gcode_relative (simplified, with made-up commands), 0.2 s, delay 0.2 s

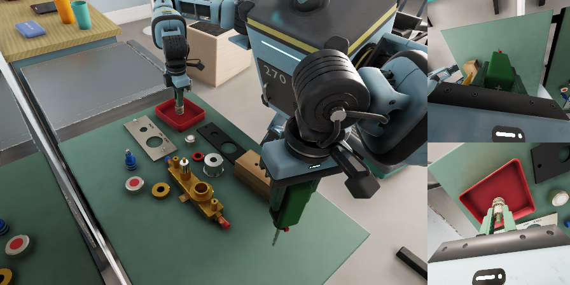R 343 -281 916, 0 -1 -100, 17 99 -1, 19. L 499 327 1137, -1 0 -100, 93 -37 -1, 42. Base. Camera 767 456 1517, -45 -56 -69, -79 61 2

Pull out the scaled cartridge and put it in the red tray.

T1 G91 G1 X0.2 Y-0.1 Z-12.8 A0.0 B0.0 C0.0 S37.7
T2 G91 G1 X0.0 Y0.0 Z0.0 A0.0 B0.0 C0.0 S29.8
